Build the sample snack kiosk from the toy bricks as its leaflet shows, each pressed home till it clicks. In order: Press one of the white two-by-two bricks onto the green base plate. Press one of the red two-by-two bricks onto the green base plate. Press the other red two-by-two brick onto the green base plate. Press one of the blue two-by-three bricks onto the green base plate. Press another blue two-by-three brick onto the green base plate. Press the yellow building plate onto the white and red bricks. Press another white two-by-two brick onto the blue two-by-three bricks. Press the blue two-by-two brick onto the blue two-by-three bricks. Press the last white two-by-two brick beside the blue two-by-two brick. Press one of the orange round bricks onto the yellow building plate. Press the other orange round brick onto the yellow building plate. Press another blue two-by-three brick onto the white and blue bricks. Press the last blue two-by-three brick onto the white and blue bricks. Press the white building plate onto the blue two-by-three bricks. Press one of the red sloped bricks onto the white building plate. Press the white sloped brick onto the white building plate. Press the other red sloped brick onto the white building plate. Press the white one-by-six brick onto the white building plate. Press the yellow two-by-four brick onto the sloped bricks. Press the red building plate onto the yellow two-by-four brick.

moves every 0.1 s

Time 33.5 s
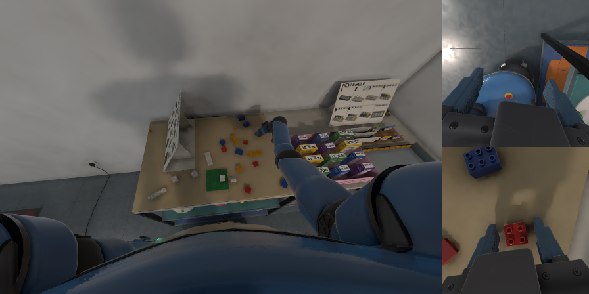C557 R567703412478588542588500547055e564624314 L384772241500600500507500600094e435652238

hold
R500499500500500500465
hold
R500500499
hold
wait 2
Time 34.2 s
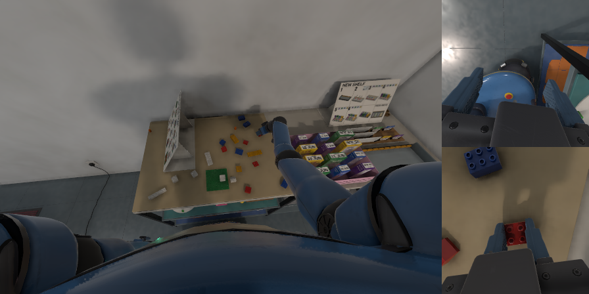C557 R567703412478588541588500547031e564625313 L384772242500600500507500600094e435652238

hold
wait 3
R500491500
R499481500
R497472497500501500500
R492467492500502500500
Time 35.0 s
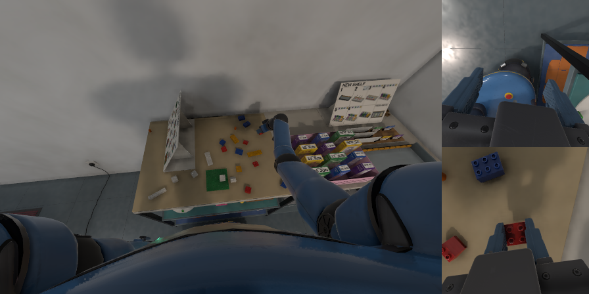C557 R567696411479588542589500546031e563628310 L384772241500600500507500600094e435652238

R484471481500504500500
R475477472500505500500
R469484466500504500500
R466490463500504501500
R465494462500505501500
